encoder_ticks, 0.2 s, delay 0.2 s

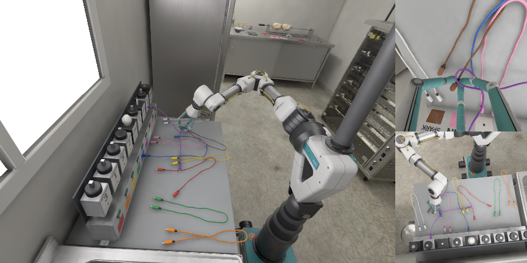R joints 118 77 -118 124 68 -77 -9, 574 -440 45, 33 -18 -93, 51 86 2, 4, tips 0 -17 199, 2 -1 200, -6 2 201. Torso joints 274. Base. Camera 533 521 781, -4 -79 -61, -100 -2 9
3395,2928,703,3462,2825,1173,1943,4,0,-17,199,2,-1,200,-6,2,201,274,0,0,2048

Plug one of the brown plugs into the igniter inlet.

3400,2931,709,3463,2835,1165,1933,8,0,-11,197,-10,-5,195,8,-5,195,274,0,0,2048
